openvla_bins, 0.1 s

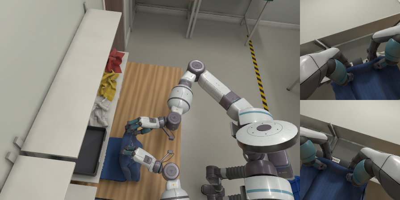R -111 181 1241, -83 48 28, -54 -54 -65, 2, tips 23 48 151, 30 70 153, 6 71 153. L -124 272 1177, -76 -1 64, 54 54 65, 1, tips 23 -49 152, 29 -71 154, 6 -71 154. Base. Camera 2194, 7 -58 -81

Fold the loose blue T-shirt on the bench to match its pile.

121 130 132 129 124 131 0 128 128 128 128 128 128 128 128 128 121 130 132 128 125 130 0 128 128 128 128 128 128 128 128 128 128 128 128
